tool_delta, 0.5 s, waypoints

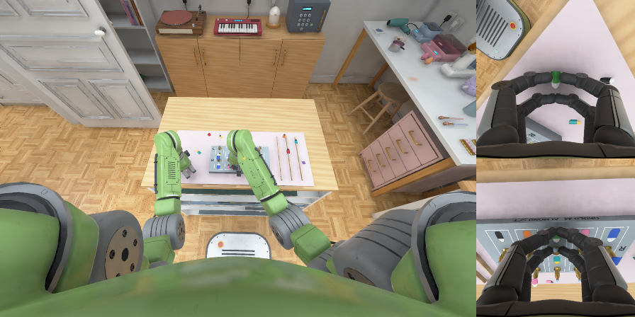R 8 728 367, 1 99 14, -100 0 2, 0, tips 18 -5 146, 18 8 146, -18 12 147, -18 -12 147. L -252 764 355, 2 100 2, -69 0 72, 8, tips 19 12 131, 18 -12 131, -18 -6 130, -18 6 130. Base. Camera 781, 0 87 48, 100 0 0

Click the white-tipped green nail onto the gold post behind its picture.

R495500490497513498501t500502499i500496498m500493498r500507497 L500500500500500498492t500494496i500508496m500507496r500493496 B500500500
